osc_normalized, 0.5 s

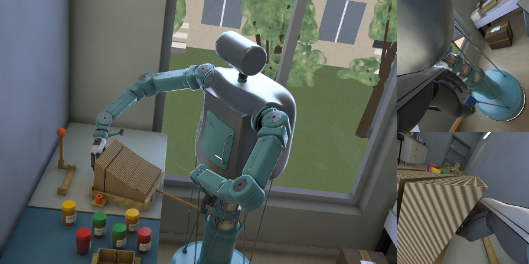R 532 -250 833, 0 33 -94, 72 66 23, 0, tips 15 42 124, 21 51 125, 4 50 125. L 194 98 798, 7 -6 -100, 92 39 4, 40, tips 15 -19 125, 21 -74 125, 4 -74 126. Base. Camera 1153 1294 1941, -51 -72 -46, -85 51 14

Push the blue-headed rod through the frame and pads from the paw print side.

[0.000, 0.000, 0.000, 0.000, 0.000, 0.000, 1.00, 0.000, 0.000, 0.000, 0.000, 0.000, 0.000, 0.000, 0.000, 0.000, 0.000, 0.001, -0.132, 0.000, 0.000, 0.000, 0.17, 0.000, 0.000, 0.000, 0.000, 0.000, 0.000, 0.000, 0.000, 0.000, 0.000, 0.000, 0.000]
